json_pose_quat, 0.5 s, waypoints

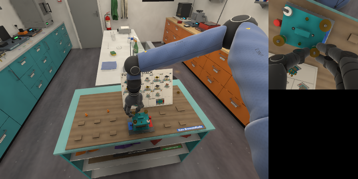R 601 -35 131, 1 0 -100, -36 93 0, 12, tips 0 -18 176, 15 16 178, -15 16 178. Base. Head -4 42. Camera 141 -10 758, 74 -5 -67, -6 -100 0
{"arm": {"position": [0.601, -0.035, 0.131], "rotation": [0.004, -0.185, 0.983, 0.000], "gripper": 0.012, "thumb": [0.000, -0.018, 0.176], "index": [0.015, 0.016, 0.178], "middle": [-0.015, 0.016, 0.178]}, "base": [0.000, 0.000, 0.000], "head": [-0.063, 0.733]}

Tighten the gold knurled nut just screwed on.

{"arm": {"position": [0.599, -0.036, 0.131], "rotation": [0.007, 0.282, 0.959, 0.001], "gripper": 0.000, "thumb": [0.000, -0.001, 0.169], "index": [0.015, 0.003, 0.173], "middle": [-0.015, 0.002, 0.173]}, "head": [-0.066, 0.733]}
